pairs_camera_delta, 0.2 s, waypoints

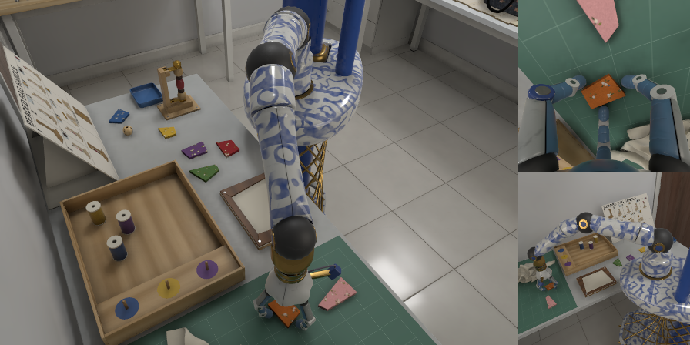R 58 285 842, 0 71 70, -31 67 -67, 60, tips 0 -38 147, 33 19 147, -33 19 146. Base. Camera 808, 0 -71 -70

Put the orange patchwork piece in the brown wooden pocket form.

position x=+0 y=+1 z=+1 rotation rx=-0.1 ry=+0.0 rz=+0.0 grip=-18 thumb thumb_x=+0 thumb_y=+11 thumb_z=+0 index index_x=-9 index_y=-5 index_z=+0 middle middle_x=+8 middle_y=-5 middle_z=+0
